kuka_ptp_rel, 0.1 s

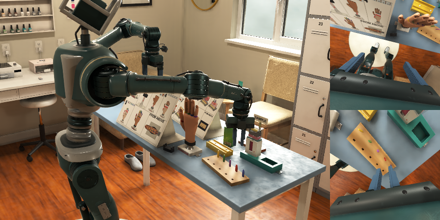R joints 93 35 -115 63 103 -71 -41, 580 -293 152, 0 -1 -100, 91 -41 0, 20. L joints 112 30 -90 118 -68 91 -79, 336 65 356, 0 0 -100, 21 -98 0, 110. Torso joints 494. Base. Camera -262 -1443 806, 38 86 -35, 92 -40 1

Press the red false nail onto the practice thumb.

R: PTP_REL {A1 -2.15, A2 -0.44, A3 0.67, A4 -1.49, A5 -0.52, A6 1.22, A7 -6.33}
